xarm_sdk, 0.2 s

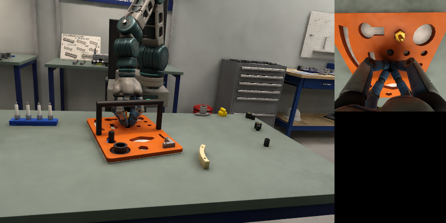R 459 -22 38, 21 5 -98, 49 86 15, 13, tips 0 -16 157, 15 0 157, 0 16 157, -16 0 157. Base. Camera 1326 -75 347, -93 21 -29, 19 98 9
arm.set_servo_cartesian([458.8, -21.7, 37.8, 171.4, 8.8, 149.1])
arm.set_gripper_position(67)
arm.move_thumb(0.0, -15.9, 156.6)
arm.move_index(15.3, 0.0, 156.7)
arm.move_middle(0.0, 15.7, 157.0)
arm.move_ring(-16.3, 0.0, 156.9)
base.move(0.0, 0.0, 0.0)

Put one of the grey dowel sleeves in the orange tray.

arm.set_servo_cartesian([458.8, -21.6, 37.9, 171.4, 8.8, 149.2])
arm.set_gripper_position(86)
arm.move_thumb(0.0, -19.0, 156.6)
arm.move_index(18.3, 0.0, 156.7)
arm.move_middle(0.0, 18.7, 157.1)
arm.move_ring(-19.4, 0.0, 157.0)
